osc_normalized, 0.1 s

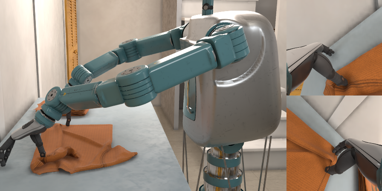R 638 -204 799, -2 0 -100, 100 0 -2, 57, tips 15 11 124, 21 83 126, 4 83 125. L 691 180 798, 7 1 -100, -98 -18 -7, 96, tips 16 11 122, 22 -105 124, 4 -106 125. Base. Camera 411 1287 1247, -8 -97 -22, -100 8 1

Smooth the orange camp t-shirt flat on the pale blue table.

[0.000, 0.000, 0.000, 0.000, 0.000, 0.000, -0.21, 0.000, 0.000, 0.000, 0.000, 0.000, 0.000, 0.000, 0.000, 0.000, 0.000, 0.000, 0.000, 0.000, 0.000, 0.000, -1.00, 0.000, 0.000, 0.000, 0.000, 0.000, 0.000, 0.000, 0.000, 0.000, 0.000, 0.000, 0.000]
